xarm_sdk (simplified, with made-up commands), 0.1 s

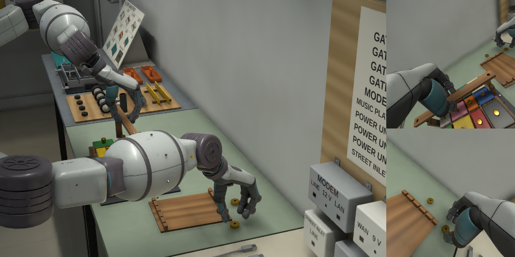R 870 -407 898, 0 0 -100, 98 18 0, 33, tips 21 31 153, 34 85 154, 9 85 154. L 676 -7 1049, 0 0 -100, -100 1 0, 18, tips 22 -37 153, 34 -76 155, 9 -75 154. Base. Camera 364 -1605 1708, 29 87 -40, 95 -32 -2
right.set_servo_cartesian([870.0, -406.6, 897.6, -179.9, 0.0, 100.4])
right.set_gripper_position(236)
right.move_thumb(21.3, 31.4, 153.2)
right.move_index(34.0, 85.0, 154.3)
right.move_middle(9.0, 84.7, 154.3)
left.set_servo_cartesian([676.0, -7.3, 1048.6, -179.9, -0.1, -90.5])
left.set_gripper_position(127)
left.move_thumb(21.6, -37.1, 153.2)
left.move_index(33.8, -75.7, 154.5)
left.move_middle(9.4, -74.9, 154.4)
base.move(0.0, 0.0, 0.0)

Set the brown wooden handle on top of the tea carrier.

right.set_servo_cartesian([870.3, -406.9, 897.2, -179.9, 0.0, 100.4])
right.set_gripper_position(241)
right.move_thumb(21.4, 31.1, 153.2)
right.move_index(34.0, 85.0, 154.4)
right.move_middle(9.0, 84.8, 154.4)
left.set_servo_cartesian([676.6, -6.3, 1041.0, -180.4, 0.2, -91.3])
left.set_gripper_position(23)
left.move_thumb(21.7, -45.1, 151.2)
left.move_index(32.9, -73.0, 153.9)
left.move_middle(8.9, -70.9, 153.3)
base.move(0.1, -0.1, 0.0)
